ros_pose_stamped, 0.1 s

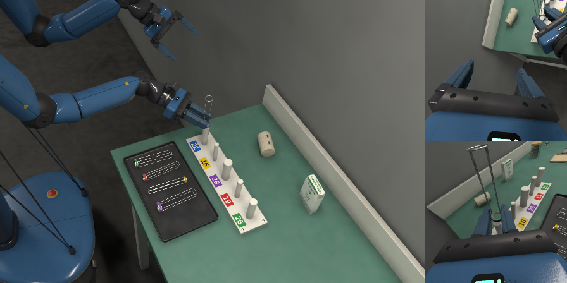R 663 -179 976, 77 -56 -32, -60 -80 -3, 24. L 638 15 1125, 71 -25 -66, -71 -21 -68, 94. Camera 367 -1010 1924, 24 60 -76, 96 -28 8
right_pose: {position: {x: 0.6635, y: -0.1791, z: 0.9756}, orientation: {x: 0.768, y: -0.265, z: 0.557, w: 0.170}}
right_gripper: {position: 0.0240}
left_pose: {position: {x: 0.6380, y: 0.0150, z: 1.1248}, orientation: {x: -0.679, y: 0.608, z: -0.382, w: 0.156}}
left_gripper: {position: 0.0940}

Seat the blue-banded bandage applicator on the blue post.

right_pose: {position: {x: 0.6651, y: -0.1746, z: 0.9741}, orientation: {x: 0.773, y: -0.241, z: 0.561, w: 0.173}}
right_gripper: {position: 0.0191}
left_pose: {position: {x: 0.6381, y: 0.0147, z: 1.1248}, orientation: {x: -0.679, y: 0.608, z: -0.382, w: 0.155}}
